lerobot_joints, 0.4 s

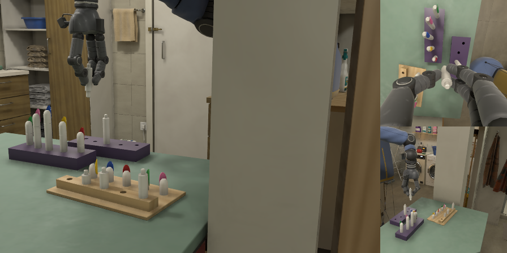R joints 125 36 -123 104 -73 23 -37, 773 -238 232, 2 -1 -100, -98 -18 -2, 6, tips 0 -15 176, 15 14 178, -15 14 178. Torso joints 658. Camera 1543 560 341, -83 -51 -22, -53 85 2
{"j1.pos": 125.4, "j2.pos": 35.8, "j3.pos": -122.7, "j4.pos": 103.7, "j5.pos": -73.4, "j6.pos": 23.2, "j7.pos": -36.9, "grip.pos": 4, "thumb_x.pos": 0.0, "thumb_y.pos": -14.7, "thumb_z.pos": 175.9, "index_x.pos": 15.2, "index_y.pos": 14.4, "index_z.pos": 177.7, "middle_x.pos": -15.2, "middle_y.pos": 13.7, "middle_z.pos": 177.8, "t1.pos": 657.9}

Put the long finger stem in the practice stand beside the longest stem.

{"j1.pos": 125.3, "j2.pos": 42.0, "j3.pos": -124.8, "j4.pos": 111.9, "j5.pos": -72.1, "j6.pos": 19.2, "j7.pos": -35.9, "grip.pos": 0, "thumb_x.pos": 0.0, "thumb_y.pos": -8.1, "thumb_z.pos": 173.4, "index_x.pos": 15.2, "index_y.pos": 8.0, "index_z.pos": 175.3, "middle_x.pos": -15.2, "middle_y.pos": 9.4, "middle_z.pos": 175.7, "t1.pos": 657.4}
